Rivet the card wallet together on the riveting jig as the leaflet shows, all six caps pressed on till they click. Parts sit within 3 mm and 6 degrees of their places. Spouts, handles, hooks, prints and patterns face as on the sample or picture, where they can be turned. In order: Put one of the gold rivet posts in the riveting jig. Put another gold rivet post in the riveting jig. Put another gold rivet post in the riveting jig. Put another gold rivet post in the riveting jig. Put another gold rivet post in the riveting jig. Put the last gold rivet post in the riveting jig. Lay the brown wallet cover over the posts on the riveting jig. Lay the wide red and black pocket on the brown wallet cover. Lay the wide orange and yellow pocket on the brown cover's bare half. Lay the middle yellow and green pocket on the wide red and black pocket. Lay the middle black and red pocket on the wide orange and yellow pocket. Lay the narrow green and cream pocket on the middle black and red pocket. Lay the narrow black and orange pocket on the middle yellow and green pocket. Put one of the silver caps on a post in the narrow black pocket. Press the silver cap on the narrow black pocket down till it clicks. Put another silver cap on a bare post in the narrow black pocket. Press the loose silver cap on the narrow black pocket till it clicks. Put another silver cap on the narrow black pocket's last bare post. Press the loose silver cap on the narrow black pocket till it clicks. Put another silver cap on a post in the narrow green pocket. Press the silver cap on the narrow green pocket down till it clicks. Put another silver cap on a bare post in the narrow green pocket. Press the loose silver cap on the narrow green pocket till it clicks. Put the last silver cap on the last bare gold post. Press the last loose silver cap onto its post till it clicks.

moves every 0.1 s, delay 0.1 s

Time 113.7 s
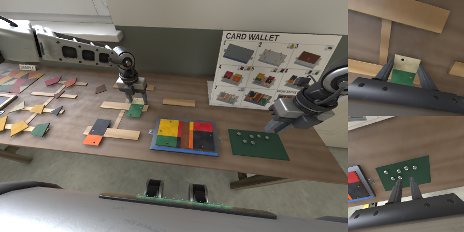C554 R584590301500600500599500489021e629534244 L457608351500600500599500489063e410521307 E505554

L500499500
L500495500500500500495
L500489500
L503481498
L508476496
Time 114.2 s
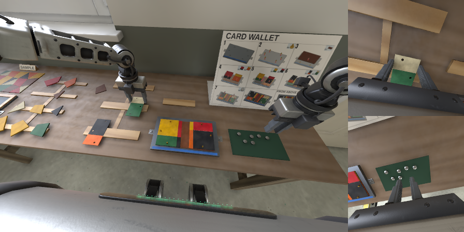C554 R584590301500600500599500489021e629534244 L457606351500600500599500489063e410519306 E505554

L517480491
L527489486
L538495481
L545498478e525493510
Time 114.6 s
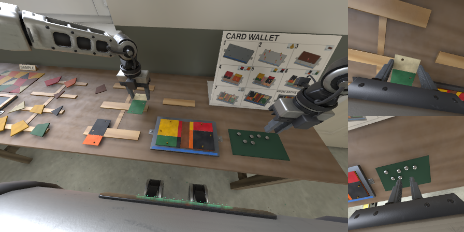C554 R584590301500600500599500489021e630534244 L464598347500600500599500489063e412515306 E505554

L547500476e530494511
L548501475e531496510
L548501475e536498510
L548500476e537498508
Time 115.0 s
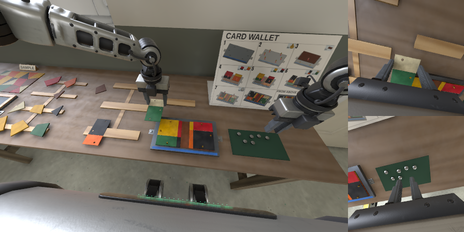C554 R584590301500600500599500489021e629535244 L485598337499600500599501489063e424513311 E505554

L548500476e538498506
L548500476
L549500476
L548500476
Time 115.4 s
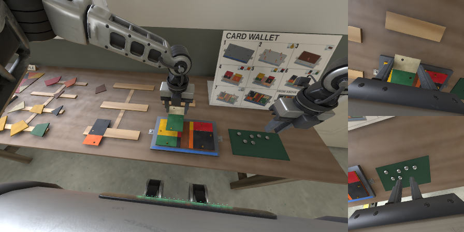C554 R584590301500600500599500489021e629534244 L506598326499600500599501489063e442512314 E505554

L545500477
L541500479
L532504484
L522509489
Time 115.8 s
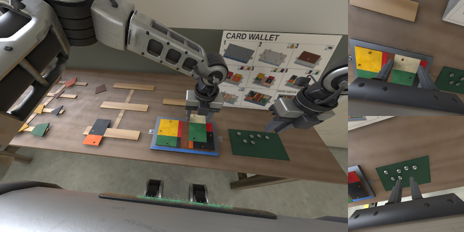C554 R584590301500600500599500489021e629534244 L526598316499600500599501489063e460514313 E505554

L511511494
L504511498
hold
L500502500
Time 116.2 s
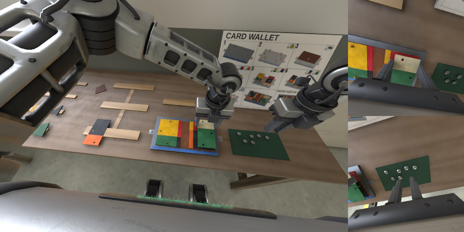C554 R584590301500600500599500489021e629534244 L533602312500600500599500489063e467518312 E505554

hold
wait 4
L499502500501500500500
L499504500502499501500
L500504500
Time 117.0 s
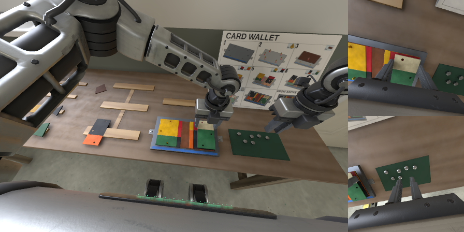C554 R584590301500600500599500489021e629534244 L532603313500600501599501489063e467518312 E505554

L501504500
L501504500
L500503500
L500502500
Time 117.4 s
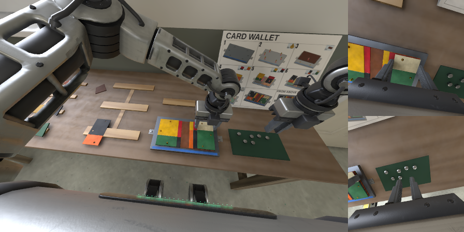C554 R584590301500600500599500489021e629534244 L532605313499600502599501490063e468518312 E505554

hold
hold
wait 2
L500500500500500500510
L500500500500500500509
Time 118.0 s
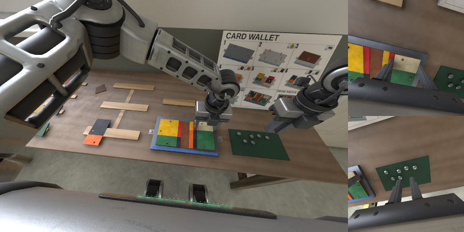C554 R584590301500600500599500489021e629534244 L532605313499600502599501490064e468519312 E505554

hold
hold
L500497500500500500504
L500493500
L498487500
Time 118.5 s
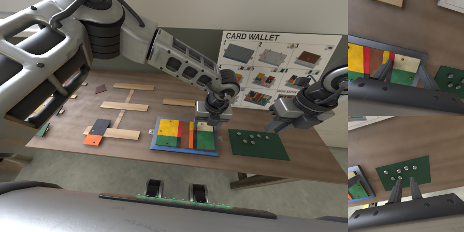C554 R584590301500600500599500489021e629534244 L532605313499600502599501490076e468518312 E505554

L494482500
L486483501
L476489502
L466495502
